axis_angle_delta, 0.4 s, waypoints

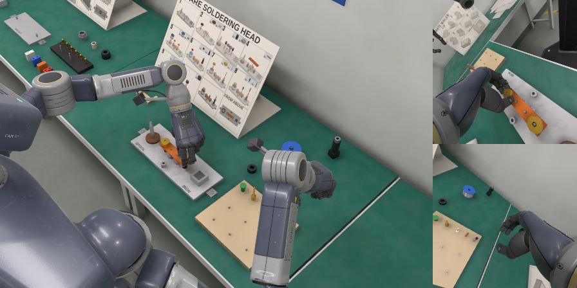R 478 -396 192, 0 0 -100, 97 -26 0, 30, tips 15 24 124, 24 69 125, 6 69 125, -10 40 66, -22 39 59. L 520 -27 56, -1 -1 -100, 59 80 -1, 15, tips 21 -31 123, 23 -63 125, 4 -59 124, -10 -42 56, -22 -42 51. Base. Camera -175 -587 1097, 56 37 -74, 54 -84 0

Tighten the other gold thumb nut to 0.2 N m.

right position: 0.0 0.0 0.0; gripper: 3.0; thumb: -0.1 0.0 0.0; index: 0.0 0.1 0.0; middle: 0.0 0.1 0.0; ring: 0.0 0.0 0.0; little: 0.0 0.0 0.0
left position: -0.1 0.0 0.0; rotation: 0.09 -0.09 -0.99 2.7; gripper: 0.1; thumb: -0.9 -2.8 -1.2; index: -0.2 1.8 -0.7; middle: 0.1 1.0 -0.5; ring: 0.0 0.0 0.0; little: 0.0 0.0 0.0
base: 0.0 0.0 0.0
